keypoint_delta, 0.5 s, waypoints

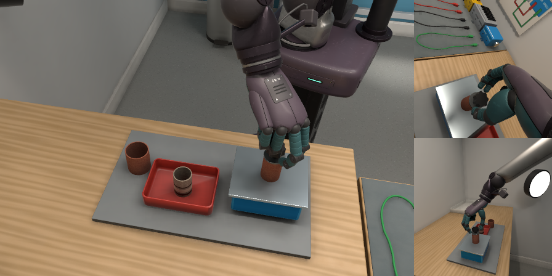R 128 464 426, -1 100 1, 47 2 -88, 38, tips 15 20 125, 24 73 125, 6 73 125, -10 40 66, -21 39 59. Camera 609, 1 72 69, 100 -2 0

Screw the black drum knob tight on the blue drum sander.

R497500501476501438527500559t500499500i500500500m500500500r500500500l500500500
